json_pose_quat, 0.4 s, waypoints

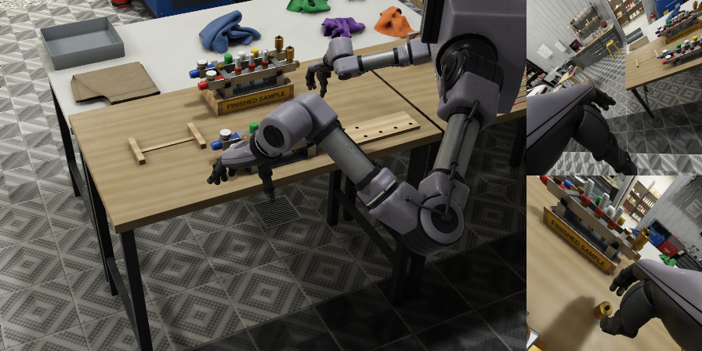R 366 -587 104, 0 1 -100, 57 -82 -1, 47, tips 15 16 124, 23 78 125, 5 78 125, -11 40 66, -27 38 59. L 480 400 458, 0 0 -100, -82 57 0, 96, tips 15 12 123, 26 -105 124, 5 -106 125, -16 -106 122, -40 -102 103. Base. Camera 334 1490 1335, 8 -79 -61, -99 -10 -1
{"right": {"position": [0.366, -0.587, 0.104], "rotation": [0.005, -0.954, -0.299, -0.001], "gripper": 0.047, "thumb": [0.015, 0.016, 0.124], "index": [0.023, 0.078, 0.125], "middle": [0.005, 0.078, 0.125], "ring": [-0.011, 0.040, 0.066], "little": [-0.027, 0.038, 0.059]}, "left": {"position": [0.480, 0.400, 0.458], "rotation": [0.001, 0.462, -0.887, 0.001], "gripper": 0.096, "thumb": [0.015, 0.012, 0.123], "index": [0.026, -0.105, 0.124], "middle": [0.005, -0.106, 0.125], "ring": [-0.016, -0.106, 0.122], "little": [-0.040, -0.102, 0.103]}, "base": [0.000, 0.000, 0.000]}

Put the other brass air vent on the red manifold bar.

{"right": {"position": [0.363, -0.604, 0.083], "rotation": [0.003, -0.966, -0.258, 0.004], "gripper": 0.048, "little": [-0.027, 0.038, 0.058]}}
